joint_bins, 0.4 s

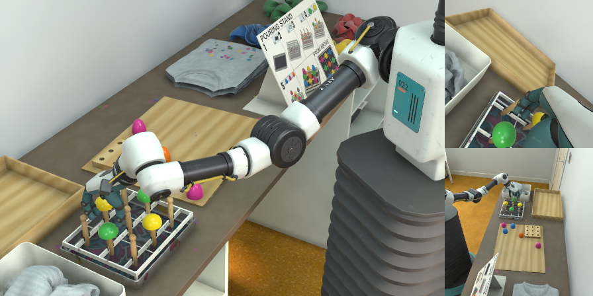R joints 59 -10 42 -37 -81 62, 690 -212 129, 0 1 -100, 58 -81 -1, 52, tips 15 13 124, 24 80 125, 6 80 125, -10 40 64, -22 39 59. Torso joints 340. Base. Camera 921 855 1025, -36 -75 -56, -90 43 0

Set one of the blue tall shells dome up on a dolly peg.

103 157 214 183 97 64 138 128 128 128 128 128 128 128 128 128 128 128 129 128 128 128 128 128 128 128
